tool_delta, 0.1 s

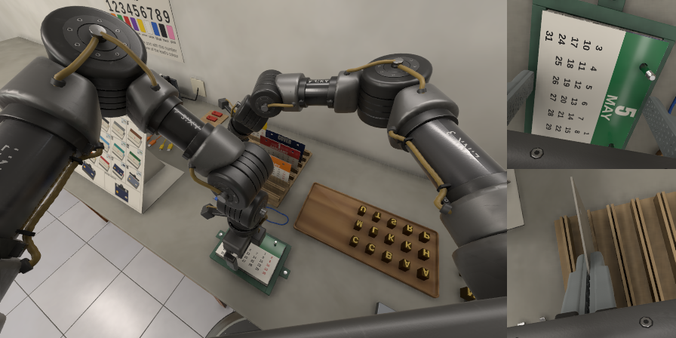R -104 489 517, -48 82 30, 54 2 84, 1. L -18 540 203, 1 100 0, 49 0 87, 110. Base. Head -6 50. Camera 584, 0 76 65, 100 0 0

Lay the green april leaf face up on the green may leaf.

R516500477500500500499 L500500499500500500500 B500500500 E500500
